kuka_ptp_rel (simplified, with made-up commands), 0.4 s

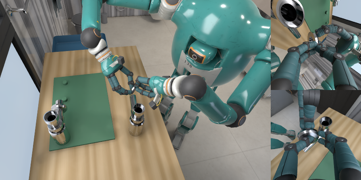R joints 80 85 -62 106 -44 56 -155, 471 -173 968, 1 74 -67, 100 -1 0, 10, tips 0 -14 145, 12 13 146, -12 13 146. L joints 71 9 -18 96 -111 94 -10, 453 -141 990, -10 -77 -63, 27 -63 73, 0, tips 0 5 142, 12 -5 144, -12 -5 144. Torso joints 433. Base. Camera 853 57 1508, -56 -30 -77, -55 83 7

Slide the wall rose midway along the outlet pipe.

R: PTP_REL {A1 0.17, A2 0.38, A3 0.56, A4 -0.99, A5 0.72, A6 1.36, A7 -0.55}
R: GRIP(12.7)
R: SET_thumb({thumb_x 0.0, thumb_y -2.8, thumb_z 0.1})
R: SET_index({index_x 0.0, index_y 2.7, index_z 0.2})
R: SET_middle({middle_x 0.0, middle_y 1.9, middle_z 0.0})
L: PTP_REL {A1 -0.05, A2 -0.01, A3 -0.04, A4 0.06, A5 -0.03, A6 -0.02, A7 0.02}
L: SET_thumb({thumb_x 0.0, thumb_y 0.9, thumb_z 0.8})
L: SET_index({index_x 0.0, index_y -0.6, index_z 0.8})
L: SET_middle({middle_x 0.0, middle_y -0.2, middle_z 0.5})
